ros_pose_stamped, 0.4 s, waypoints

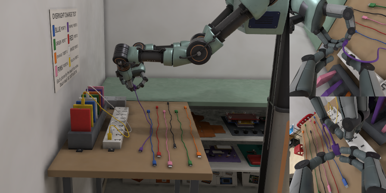R 588 4 1003, -3 71 -70, 90 -29 -34, 9, tips 0 -15 129, 12 12 131, -12 10 131. L 624 30 1034, 5 -71 -70, -59 55 -59, 20, tips 0 19 145, 12 -19 147, -12 -17 146. Base. Camera 344 1505 1398, 12 -95 -27, -99 -13 1
right_pose: {position: {x: 0.5875, y: 0.0041, z: 1.0026}, orientation: {x: -0.780, y: -0.491, z: -0.193, w: 0.337}}
right_gripper: {position: 0.0092}
right_thumb: {thumb_x: 0.0000, thumb_y: -0.0149, thumb_z: 0.1295}
right_index: {index_x: 0.0115, index_y: 0.0123, index_z: 0.1309}
right_middle: {middle_x: -0.0115, middle_y: 0.0105, middle_z: 0.1307}
left_pose: {position: {x: 0.6244, y: 0.0297, z: 1.0345}, orientation: {x: 0.294, y: -0.875, z: 0.371, w: 0.098}}
left_gripper: {position: 0.0195}
left_thumb: {thumb_x: 0.0000, thumb_y: 0.0186, thumb_z: 0.1453}
left_index: {index_x: 0.0115, index_y: -0.0186, index_z: 0.1469}
left_middle: {middle_x: -0.0115, middle_y: -0.0174, middle_z: 0.1462}
base: {forward: 0.0000, left: 0.0000, turn_left: 0.000}

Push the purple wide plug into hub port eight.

right_pose: {position: {x: 0.5874, y: 0.0040, z: 1.0027}, orientation: {x: -0.780, y: -0.491, z: -0.193, w: 0.337}}
right_gripper: {position: 0.0000}
right_thumb: {thumb_x: 0.0000, thumb_y: -0.0088, thumb_z: 0.1264}
right_index: {index_x: 0.0115, index_y: 0.0054, index_z: 0.1277}
right_middle: {middle_x: -0.0115, middle_y: 0.0067, middle_z: 0.1286}
left_pose: {position: {x: 0.6008, y: 0.0239, z: 1.0306}, orientation: {x: 0.293, y: -0.880, z: 0.360, w: 0.103}}
left_gripper: {position: 0.0198}
left_thumb: {thumb_x: 0.0000, thumb_y: 0.0181, thumb_z: 0.1448}
left_index: {index_x: 0.0115, index_y: -0.0186, index_z: 0.1468}
left_middle: {middle_x: -0.0115, middle_y: -0.0170, middle_z: 0.1460}
base: {forward: -0.0001, left: 0.0000, turn_left: 0.000}
